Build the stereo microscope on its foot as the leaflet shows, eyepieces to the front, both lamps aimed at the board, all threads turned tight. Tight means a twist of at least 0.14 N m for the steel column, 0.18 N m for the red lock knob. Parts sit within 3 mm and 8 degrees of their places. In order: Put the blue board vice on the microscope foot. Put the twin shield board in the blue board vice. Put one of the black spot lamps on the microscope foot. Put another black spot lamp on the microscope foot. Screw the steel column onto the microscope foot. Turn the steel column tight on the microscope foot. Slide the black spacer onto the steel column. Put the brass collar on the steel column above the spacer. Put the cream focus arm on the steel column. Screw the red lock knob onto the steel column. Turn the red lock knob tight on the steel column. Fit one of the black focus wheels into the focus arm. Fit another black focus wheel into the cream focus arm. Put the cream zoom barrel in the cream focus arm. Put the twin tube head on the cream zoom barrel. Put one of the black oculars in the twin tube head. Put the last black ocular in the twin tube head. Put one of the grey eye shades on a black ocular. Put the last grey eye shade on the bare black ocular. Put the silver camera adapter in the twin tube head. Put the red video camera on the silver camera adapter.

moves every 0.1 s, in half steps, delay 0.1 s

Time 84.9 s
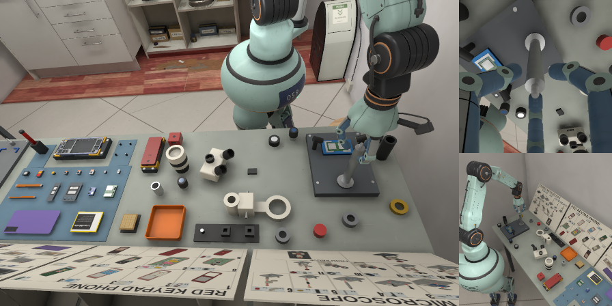C552 R559628344500600500415500448035t500474647i522513647m478513647e541510409

R500500500500392500500
R500500500500390502500
R500500500500390502500
R500500500500394500500
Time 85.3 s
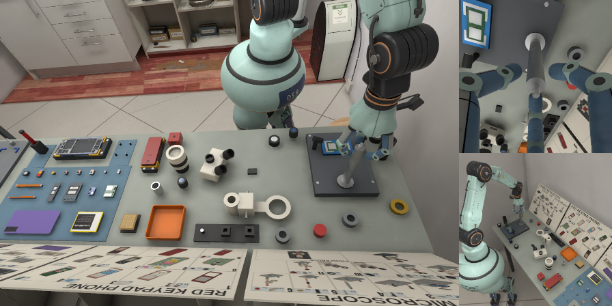C552 R559628344500600500481500402035t500474647i522513647m478513647e541510409

R500500500502392500500
R500500500500392500500
R500500500500390500500
R500500500500390500500
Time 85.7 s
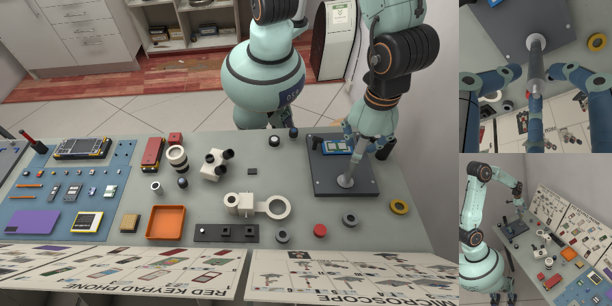C552 R559628344500600500558500419035t500474647i522513647m478513647e541510409

R500500500500390500500
R500500500500392500500
R500500500500394502500
R500500500500392502500
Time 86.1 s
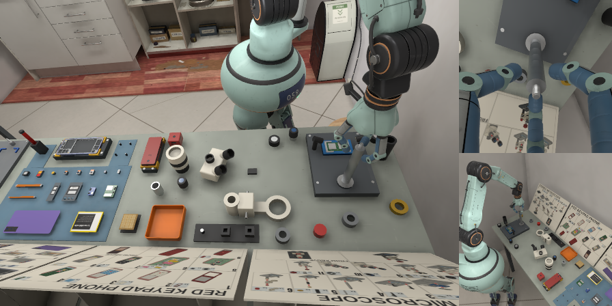C552 R559628344500600500599500488035t500474647i522513647m478513647e541510409

R500500500500392500500
R500500500500392500500
R500500500500392500500
R500500500500390500500
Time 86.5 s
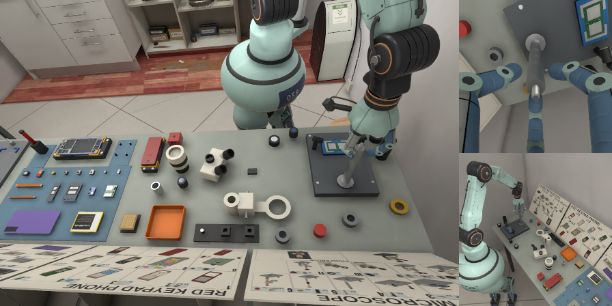C552 R559628344500600500576500565035t500474647i522513647m478513647e541510409

R500500500500396500500
R500500500500412500500
R500500500500432500500
R500500500500462500500
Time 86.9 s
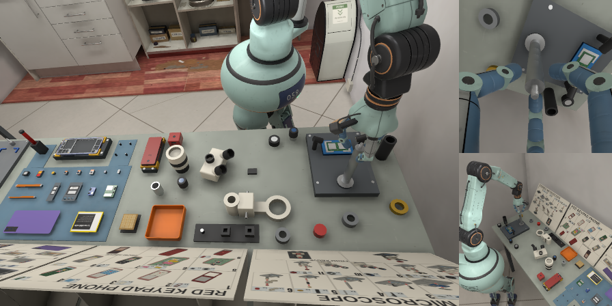C552 R559628344500600500510500599035t500474647i522513647m478513647e541510409

hold
hold
hold
Rt500506500i495497500m504497500
hold
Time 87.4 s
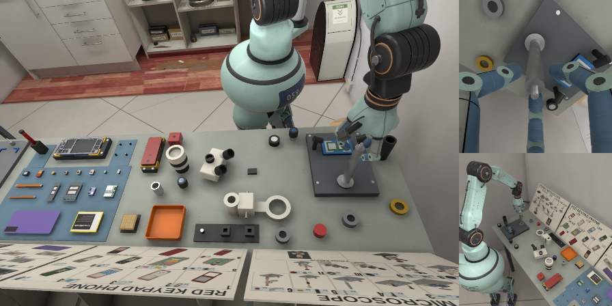C552 R559628344500600500493500600035t500474647i522513647m478513647e541510409

Rt500506500i495497500m504497500
Rt500506500i495497500m505498500
Rt500506500i495497500m505498500
Rt500501500i495497500m505498500
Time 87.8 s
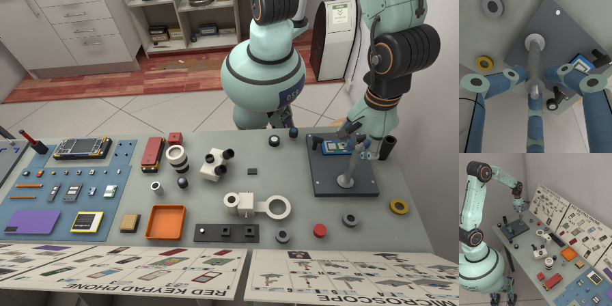C552 R559628344500600500494500600022t500481647i517510647m482510647e541510409

Rt500500499m501499499
Rt500515493i483490490m516490491
Rt500528484i469482476m530482477
Rt500536475i461478461m539478463
Ri462478462m538478464
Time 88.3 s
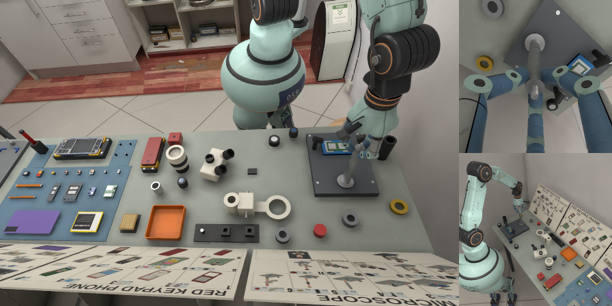C552 R559628344500600500494500600015t500484647i513507647m486508646e541510409

hold
Rt500533477m537477465
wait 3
R500498500500516500500
R500498500500548500500
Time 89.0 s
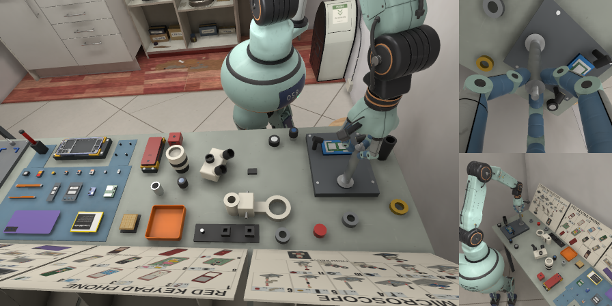C552 R559629344500600500495500600014t500485646i512508646m486509646e541510409

R500498500500580500500
R500498500500602500500
R500498500498612500500
R500498500498616500500
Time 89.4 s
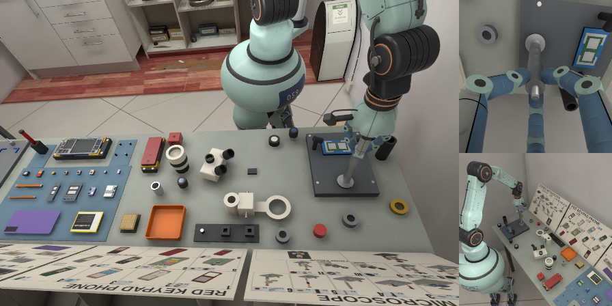C552 R559629344500600500556500583014t500485646i512508646m486509646e541511409

R500498500500618500500
R500498498500618498500
R500498498500618498500
R498498498500618500500
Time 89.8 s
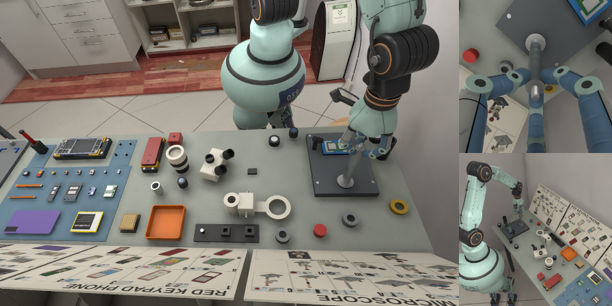C552 R560629344500600500600500509014t500485646i512508646m486509646e541510409

R498498498500616500500
R498498498500616500500
R498498498500616500500
R498498498500616500500
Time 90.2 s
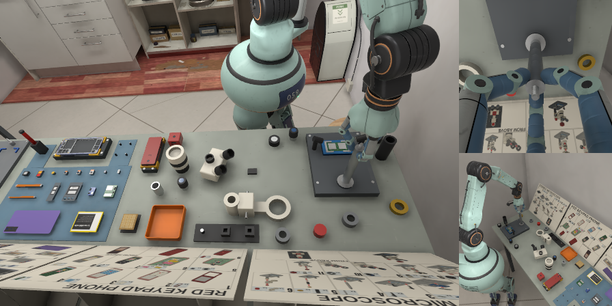C552 R560629344500600500570500428014t500485646i512508646m487509646e541510409

R498498498500616500500i463476462m536476465
R496498500500616500500
R496498500500616500500
R496498500500616500500
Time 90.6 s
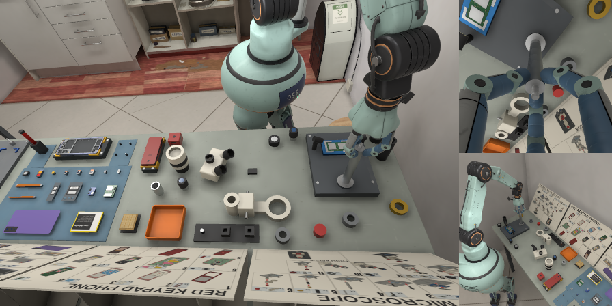C552 R560629344500600500490500401014t500485646i513507646m487509646e541511409

R496498500500618500500
R496498500500616500500
R498498502500614500500
R498498502500616500500
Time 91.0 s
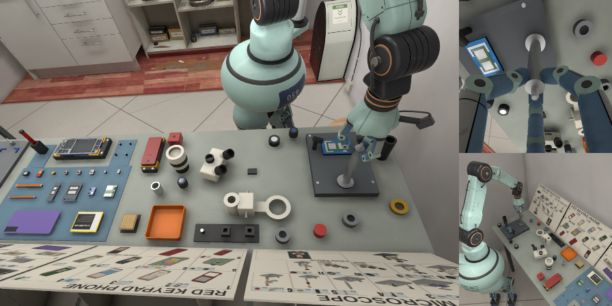C552 R560629344500600500416500446014t500485646i513507646m486508646e541511408

R498498502500616500500
R498498502500614500500
R498498502500618500500
R498498502500616500500
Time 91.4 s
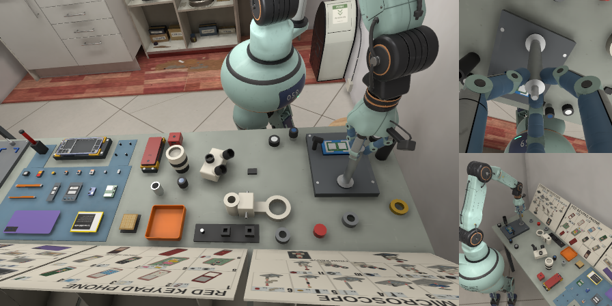C552 R560629344500600500405500530014t500485646i513507646m486508646e541510409

R498498502500606500500
R500498502500586500500
R500498500500558500500
hold
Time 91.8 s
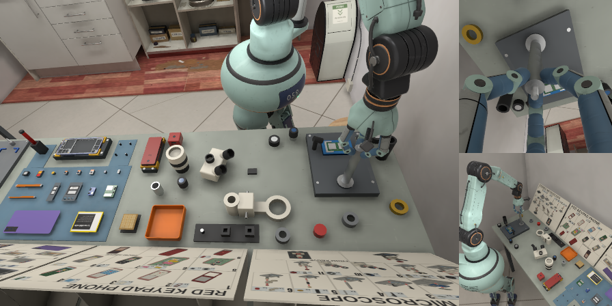C552 R559629344500600500448500586014t500485646i512507646m486508646e541510409

R500498500500506500500
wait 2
Rt500518491i478486485m521486486
Rt500499500i499500500m501500500
Rt500498500i502501500m498501500
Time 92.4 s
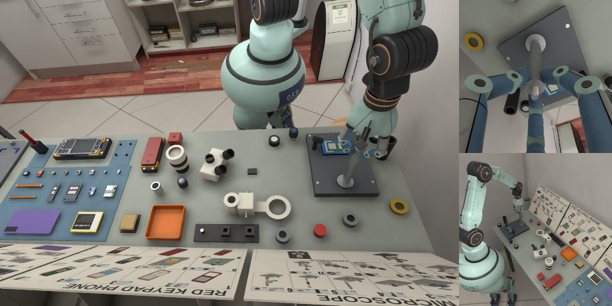C552 R559629344500600500454500589015t500484646i513507646m486508646e541510409

Rt500496500i503502500m497502500
Rt500492499i509505499m493504499
Rt500492500i509505500m492504500
Rt500495500i506503500m495502500
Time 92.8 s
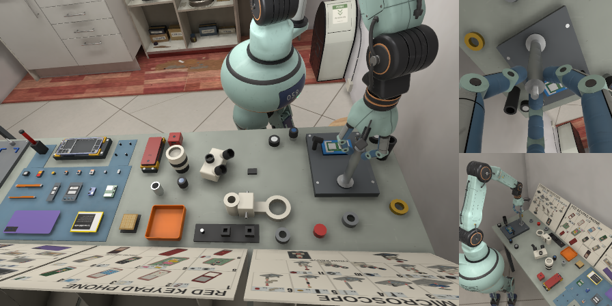C552 R559629344500600500454500589025t500479646i517510647m482511646e541510409

hold
hold
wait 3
R500500500500482500500
R500500500500450500500
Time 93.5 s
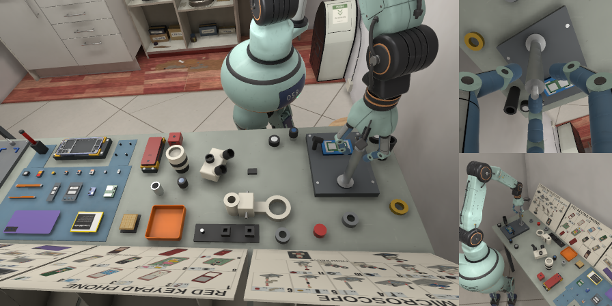C552 R559629344500600500454500589036t500474646i523513647m477513646e541510409

R500500500500420502500
R500500500500398502500
R500500500500386500500
R500500500500384500500
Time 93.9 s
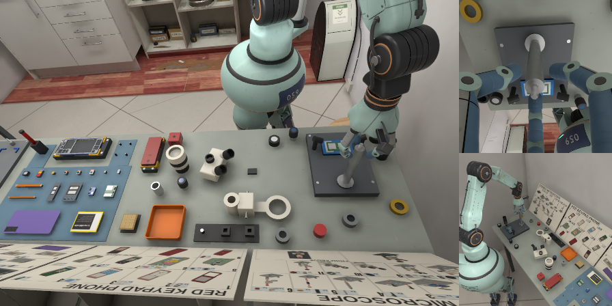C552 R559629344500600500414500551036t500474646i523513647m477513646e541510409

R500500500500384500500
R500500500500384500500
R500500500500384500500
R500500500500382500500
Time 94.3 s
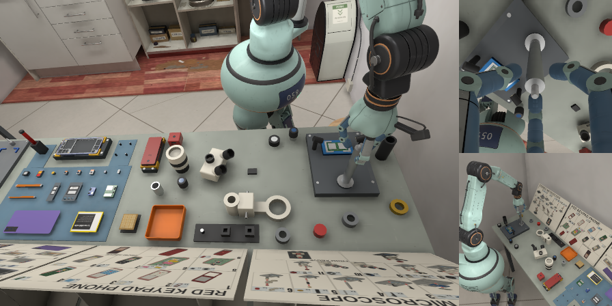C552 R559629344500600500406500466036t500474646i523513647m477513646e541510409

R500500500500384500500
R498500500500382502500
R500500500500384502500
R500500500502382500500
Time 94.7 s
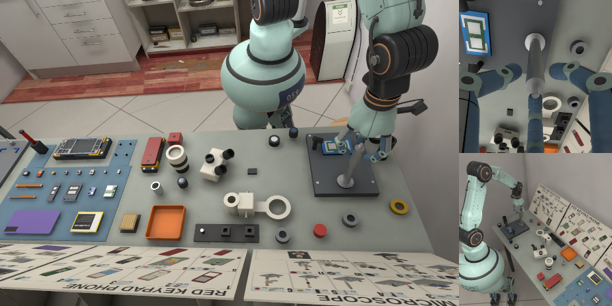C552 R559629344500600500467500406036t500474646i523513647m477513646e541510409

R500500500502384500500
R500500500500384500500
R500500500500382500500
R500500500500384500500
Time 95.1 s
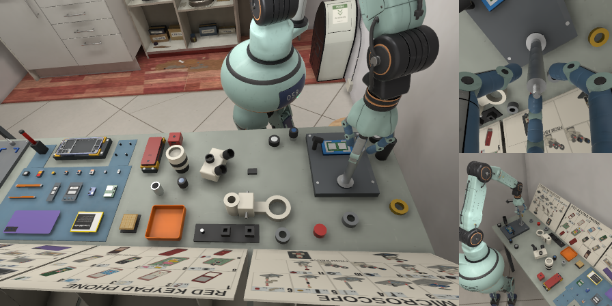C552 R559629344500600500552500415036t500474646i523513647m477513646e541510409

R500500500500384500500
R500498500500382500500
R500498500500386500500
R500500500500384500500
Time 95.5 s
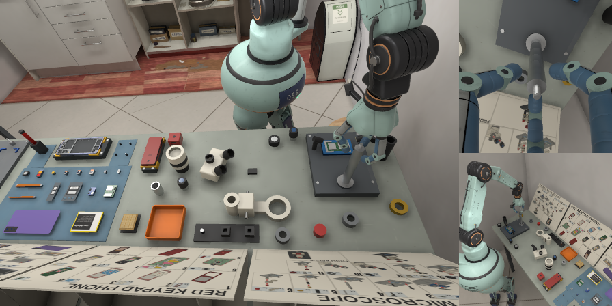C552 R559629344500600500599500487036t500474646i523513647m477513646e541510409

R500502500500382500500
R500500500500382500500
R500500500498384500500
R500500500498384500500
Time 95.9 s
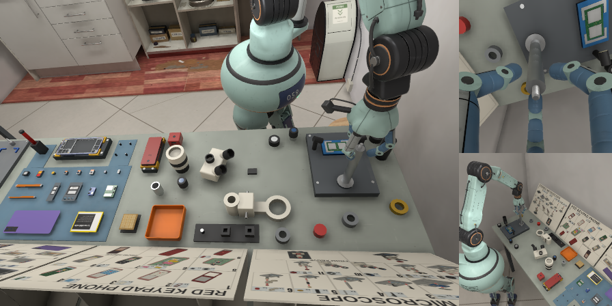C552 R559629344500600501573499569036t500474646i523513647m477513646e541511409

R500500500500394500500
R500500500500412500500
R500500500500444500500
R500500500500476500500
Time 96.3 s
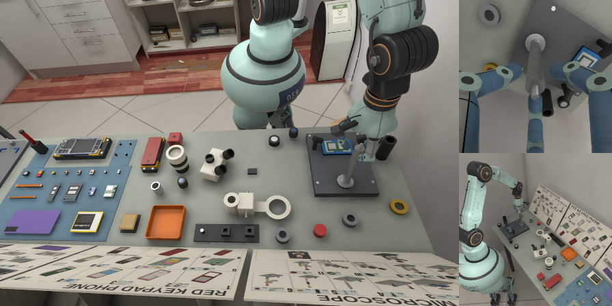C552 R559629344500600500503500600036t500474646i523513647m477513646e541510409

hold
hold
Rt500505500i495497500m503498500
hold
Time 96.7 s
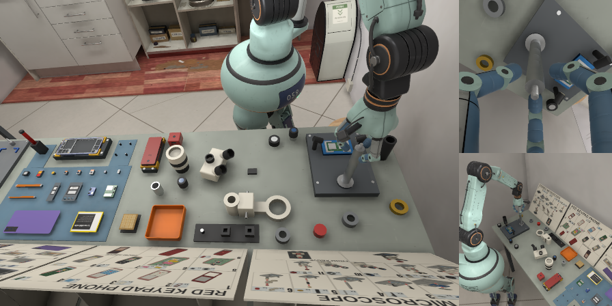C552 R559629344500600500493500600036t500474646i523513647m477513646e541510409

Rt500505500m503498501
Rt500505500i495497500m504498500
Rt500505500i495497500m504498500
Rt500505500i495497500m505498500
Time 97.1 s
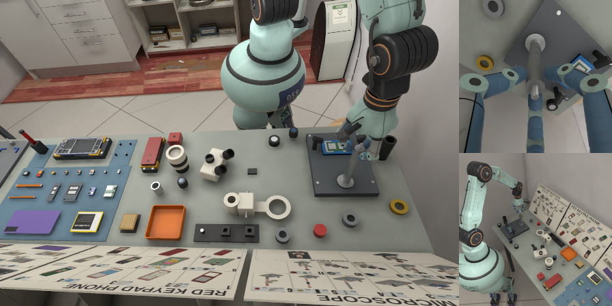C552 R559629344500600500493500600023t500481647i517509647m481510647e541510409

Rt500500499i495497500m504498500
Rt500501500i498499500m501500500
Rt500514493i483490489m516491490
Rt500527485i469482475m530483477
Rt500534476i461478461m538478464
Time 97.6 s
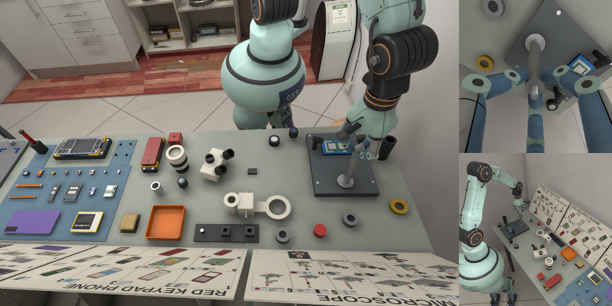C552 R559629344500600500493500600017t500483647i513507647m484509646e541510409

Ri462478463m538478466
Rt500532478m537478466
Rt500531478
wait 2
R500498502500504500500
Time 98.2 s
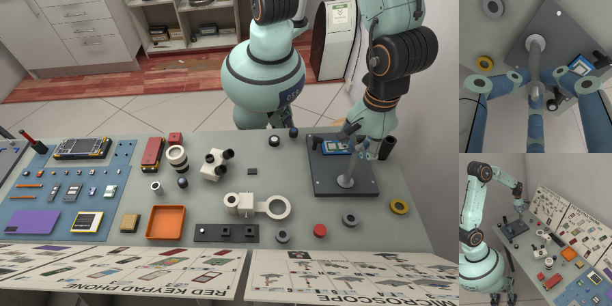C552 R559629344500600500493500600014t500485645i512507646m485509645e541511408

R500498502500530500500
R500498502500562500500
R500498500500586500500
R502498500500600500500
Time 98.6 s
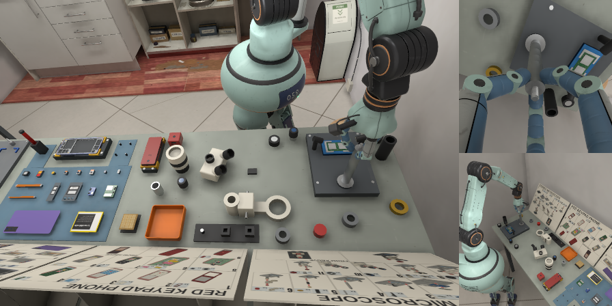C552 R559629344500600500525500597014t500485645i512507646m486509645e541511409

R502498500500608500500
R500498500500608500500
R500498500500610500500
R500498498500608500500
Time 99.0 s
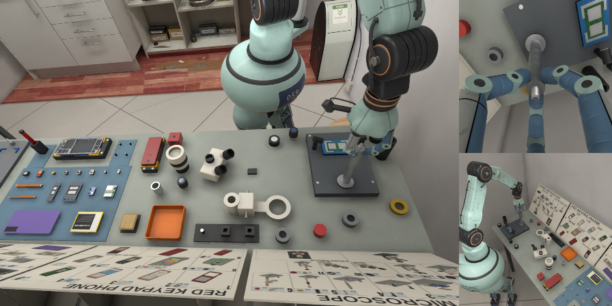C552 R559629344500600500587500549014t500485645i513507646m486509645e541511409

R500498498500608500500
R500498498500608500500
R500498498500608500500
R498498498500608500500
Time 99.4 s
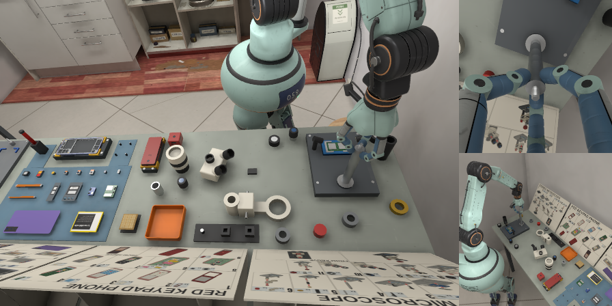C552 R560629344500600500595500469014t500485645i513506646m486509645e541511409

R498498498500608500500i461480463m535476467
R498498498500606500500
R498498498500610500500
R498498498500610500500
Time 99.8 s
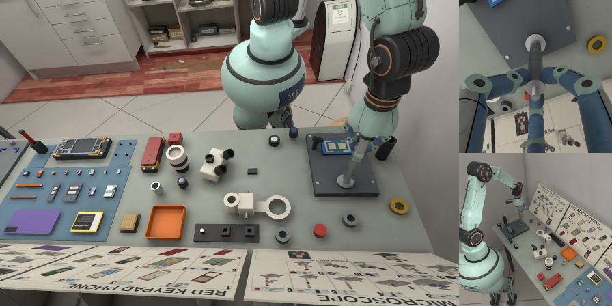C552 R560629344500600501542500409014t500485645i513506646m486509645e541511408

R496498498500608500500
R496498500500608500500
R496498500500610500500
R496498500500610500500
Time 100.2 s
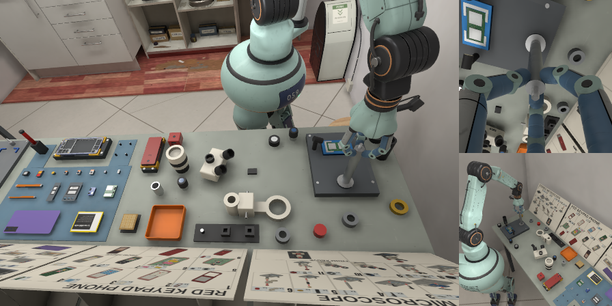C552 R560629344500600500461500408014t500485645i513506646m486509645e541511408

R496498500500608500500
R496498500500610500500
R496498502500608500500
R496498502500608500500
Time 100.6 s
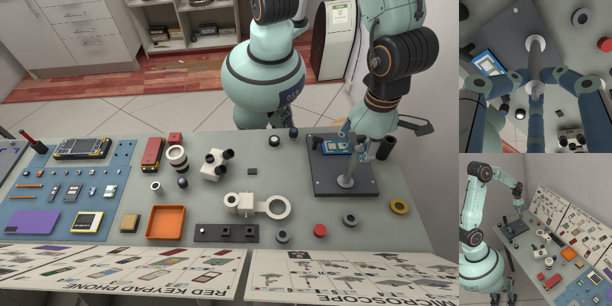C552 R560629344500600500406500466014t500485645i513506646m486509645e541511408

R496498502500608500500
R498498502500610500500t500531479i461481463m535475467
R498498502500610500500
R498498502502604500500
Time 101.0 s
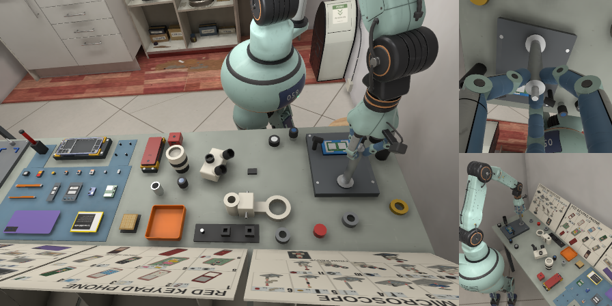C552 R560629344500600500411500546014t500485645i513507646m486509645e541511408

R498498502502590500500
R500498502500570500500
R500498502500538500500
R500498502500512500500
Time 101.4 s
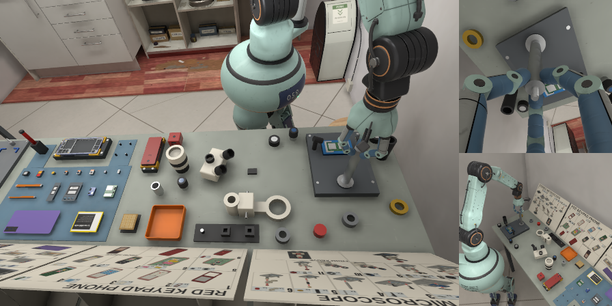C552 R559629344500600500453500588014t500485645i513507646m486509645e541511408

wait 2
Rt500517491i477489485m520485486
Rt500501500i499500500m501500500
Rt500498500i502501500m498501500
Rt500496500i503502500m497502500
